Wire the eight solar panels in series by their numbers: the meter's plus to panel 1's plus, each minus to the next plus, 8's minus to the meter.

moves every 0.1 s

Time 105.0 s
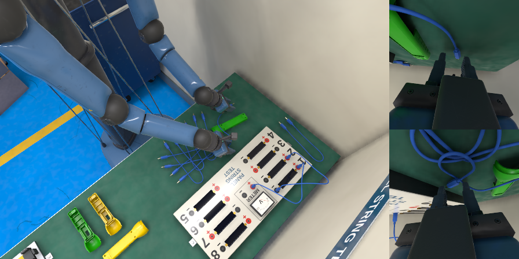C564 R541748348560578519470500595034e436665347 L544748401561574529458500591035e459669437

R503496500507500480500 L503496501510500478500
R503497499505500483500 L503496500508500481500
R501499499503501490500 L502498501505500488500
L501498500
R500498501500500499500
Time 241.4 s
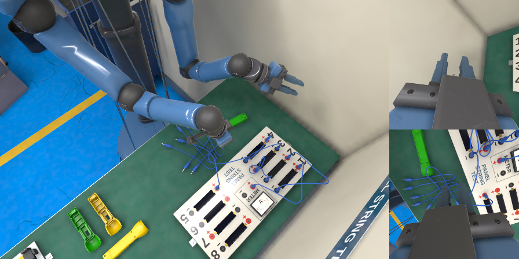C564 R529704338528594517553499415020e447677366 L594676376594530484466584458028e496711428

R511533510503486500500 L512492512507495494500
R509533510501493500500 L506496506504497497500
R508526507
R505517504
R502509502
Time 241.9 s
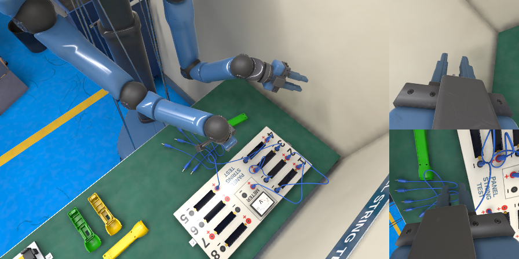C564 R534718342527594521561500421020e449676367 L596674378596527489471587461028e497711427

hold
hold
R500500500
hold
R500501500500500499500
R499505500497499494500
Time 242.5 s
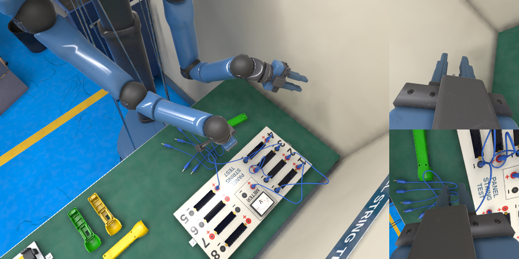C564 R534719342527594521561500421020e448676367 L596674378596527489471587461028e497711427

R497510500494497488500
R495515500491495482500
R494519500489495479500
R495524499490496482500
R498527498493497487500
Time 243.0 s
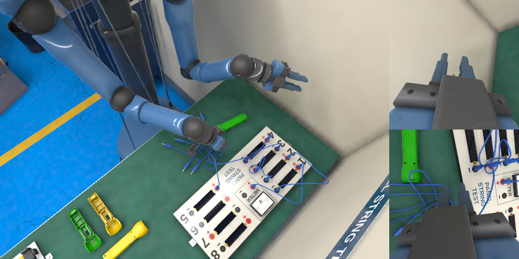C564 R532727342551585510562471427020e432694375 L596674378596527489471587461028e497711427

R502528497
R503526497499500498500
R503517498
R500509499
R500502499
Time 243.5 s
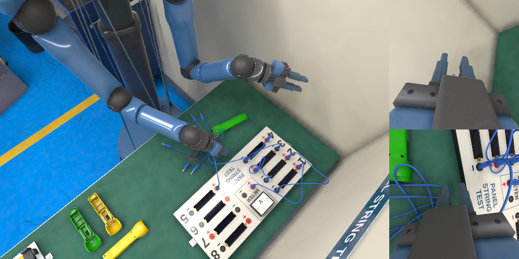C564 R533739340558581507560463430020e429696376 L596674378596527489471587461028e497711427

hold
hold
hold
hold
R497506500500500500497
R494511500
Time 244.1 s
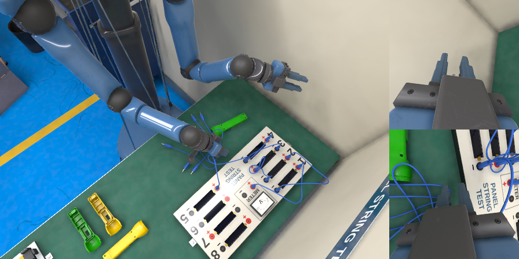C564 R532741340558581507560463430020e429696376 L596674378596527489471587461028e497711427

R492513499499500501500
R494513499
R499513500
R504511501
R505507501
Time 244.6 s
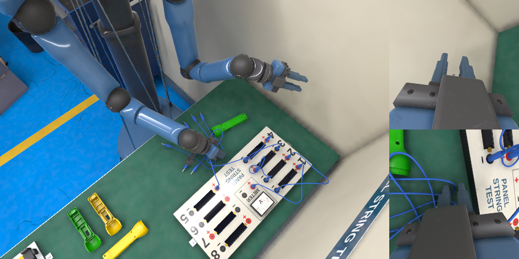C564 R530747340558581506561463430017e428697377 L596674378596527489471587461028e497711427

R504504500
hold
hold
R500499500500500500483
hold
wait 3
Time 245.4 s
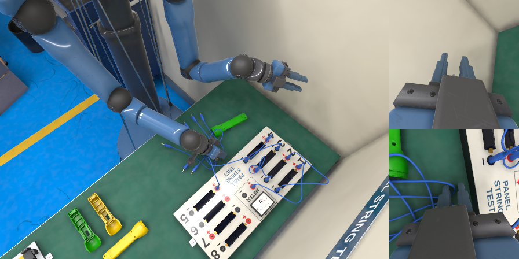C564 R532749340557582506561463430017e429696376 L596674378596527489471587461028e497711427

hold
hold
hold
hold
hold
